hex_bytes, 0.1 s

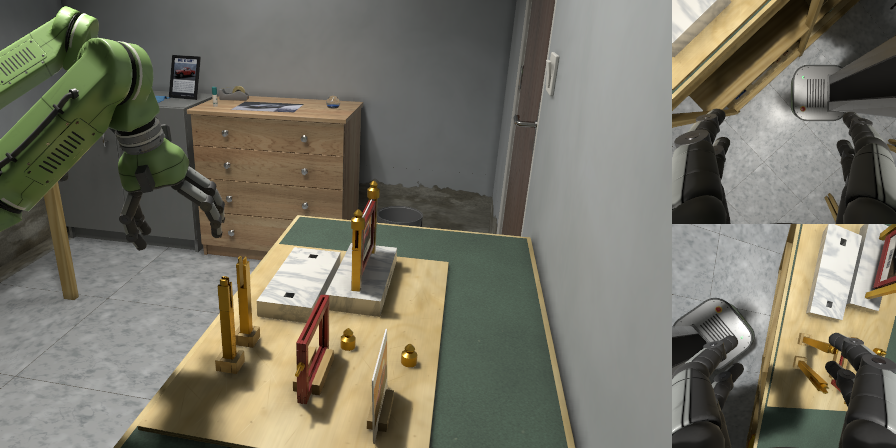R -235 344 808, 17 95 26, 98 -18 0, 102, tips 18 -59 147, 18 59 147, -18 59 147, -18 -59 147. L -441 326 1056, 16 95 -25, -83 0 -56, 126, tips 18 74 147, 18 -74 147, -18 -74 147, -18 74 147. Base. Camera 549, 0 38 92, 100 -1 0

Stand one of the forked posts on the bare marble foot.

7F78038648197A16324D680081A8018007D78008007D78008008298008027FB802800800800000800800800800800800800800800800800800800800800
